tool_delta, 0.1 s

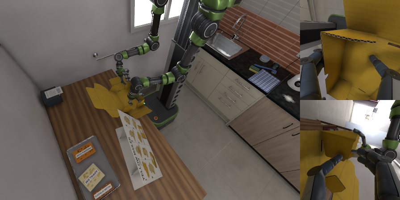R -109 915 824, 52 18 -84, 39 -92 4, 35, tips 0 -27 145, 12 25 146, -12 25 146. L -11 952 672, 25 91 32, -71 40 -58, 96, tips 0 57 146, 12 -56 147, -12 -56 147. Base. Camera 1834, 9 81 58, 99 -11 0

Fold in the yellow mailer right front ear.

R516509536497502497501t500499500i500500500m500500500 L501499508504500499502t500503500i500500500m500501501 B500500500
